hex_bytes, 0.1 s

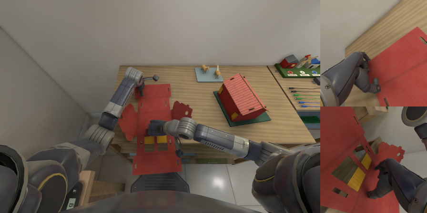R -24 646 255, -6 90 44, -100 -3 -8, 52, tips 6 1 124, 11 93 126, 6 43 73, -10 41 64, -22 39 59. L -112 634 511, 0 99 -12, 7 -12 -99, 30, tips 16 -17 107, 16 -80 108, 6 -43 74, -10 -40 66, -22 -39 60. Base. Head 0 58. Camera 1510, 0 85 53, 100 0 0

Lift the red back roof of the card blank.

8008008008008008006DB8008008008008008008008008008008008008008008007FF83978A800800800B8A8008008008098127F5800800800800800800800800800800800800800800
